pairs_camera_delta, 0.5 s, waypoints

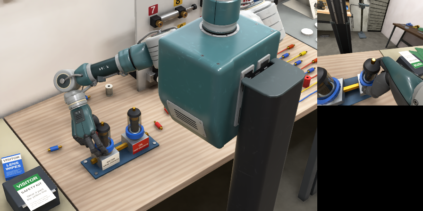R -171 119 1528, 45 69 57, 3 63 -78, 51, tips 17 14 124, 23 80 125, 6 80 125, -10 40 61, -21 40 56. Base. Camera 1136, 1 -78 -63

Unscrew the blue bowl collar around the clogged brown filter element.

position x=+1 y=+1 z=-3 rotation rx=+0.5 ry=-50.2 rz=-40.4 grip=-14 thumb thumb_x=-1 thumb_y=+17 thumb_z=-3 index index_x=-1 index_y=-10 index_z=-1 middle middle_x=+0 middle_y=-6 middle_z=-1 ring ring_x=+0 ring_y=+1 ring_z=-5 little little_x=+0 little_y=+1 little_z=-3
